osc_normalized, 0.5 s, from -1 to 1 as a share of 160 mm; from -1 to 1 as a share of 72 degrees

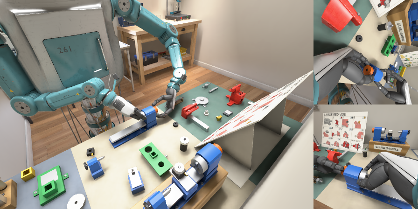R 354 126 79, 1 64 -77, 100 -2 0, 19, tips 17 23 124, 15 69 125, 6 45 63. L 354 204 71, -2 -100 2, -44 2 90, 34, tips 16 -23 124, 24 -72 125, 6 -72 125. Base. Camera 790 -99 503, -65 46 -61, 60 80 -3

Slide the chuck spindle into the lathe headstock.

[0.000, 0.000, 0.000, 0.000, 0.000, 0.000, 0.91, -0.009, -0.001, 0.000, 0.000, 0.000, 0.000, 0.000, 0.000, 0.000, 0.002, 0.009, -0.004, 0.014, 0.777, -0.010, 0.37, -0.004, -0.025, 0.000, 0.000, 0.022, 0.000, 0.000, 0.025, 0.002, 0.000, 0.000, 0.000]
